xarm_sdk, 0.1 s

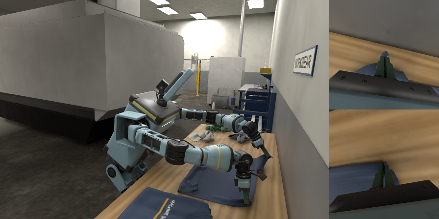R 691 -229 829, 19 -1 -98, 0 -100 1, 6. L 783 239 896, 60 1 -80, 0 -100 -1, 3. Base. Camera 690 -1206 1449, -40 89 -20, 91 41 2
right.set_servo_cartesian([691.4, -228.5, 829.5, 179.4, -10.8, 0.4])
right.set_gripper_position(49)
left.set_servo_cartesian([782.9, 239.0, 896.1, -179.6, -37.0, -0.1])
left.set_gripper_position(26)
base.move(0.0, 0.0, 0.0)

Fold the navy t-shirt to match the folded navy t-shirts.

right.set_servo_cartesian([681.9, -229.8, 839.9, 179.6, -12.4, 0.4])
right.set_gripper_position(51)
left.set_servo_cartesian([761.7, 237.9, 914.2, -179.5, -34.4, -0.2])
left.set_gripper_position(0)
base.move(-0.2, 0.0, 0.0)
